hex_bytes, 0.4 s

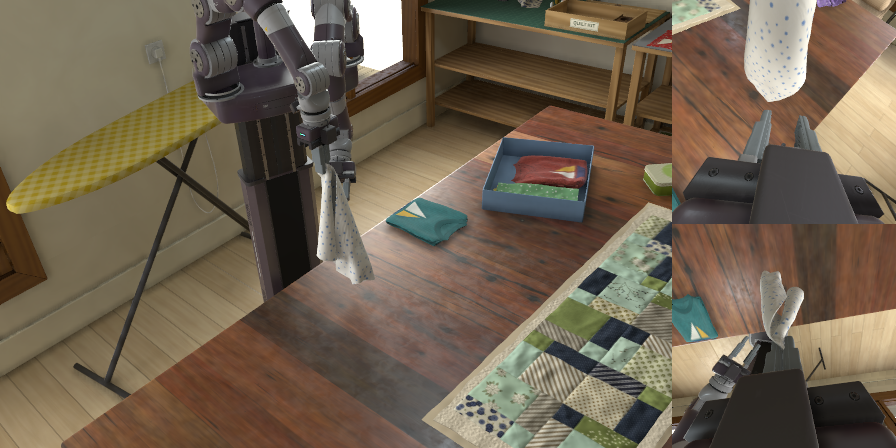R -100 791 1410, 1 100 -1, -69 0 -72, 4. L -82 1007 1571, -9 64 -76, -99 0 12, 34. Base. Camera 1214, -5 56 83, 100 9 0

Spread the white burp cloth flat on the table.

7FB804800800800800FFF800800800800800800A31800800800
